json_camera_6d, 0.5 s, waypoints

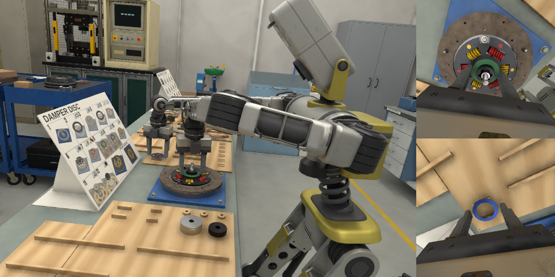R -208 61 1200, -8 95 30, 96 15 -24, 64. L -55 109 984, -8 95 30, 97 1 22, 59. Base. Camera 457, 8 -95 -30
{"right": {"position": [-0.208, 0.061, 1.200], "rotation": [0.272, -0.271, 0.923, 0.959, 0.154, -0.237], "gripper": 0.064}, "left": {"position": [-0.055, 0.109, 0.984], "rotation": [-0.210, -0.308, 0.928, 0.975, 0.010, 0.224], "gripper": 0.059}, "base": [0.000, 0.000, 0.000]}

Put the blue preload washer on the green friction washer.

{"right": {"position": [-0.208, 0.061, 1.199], "rotation": [0.272, -0.271, 0.923, 0.959, 0.154, -0.237], "gripper": 0.041}, "left": {"position": [-0.055, 0.109, 0.984], "rotation": [-0.219, -0.308, 0.926, 0.973, 0.007, 0.232], "gripper": 0.074}, "base": [0.000, 0.000, 0.000]}
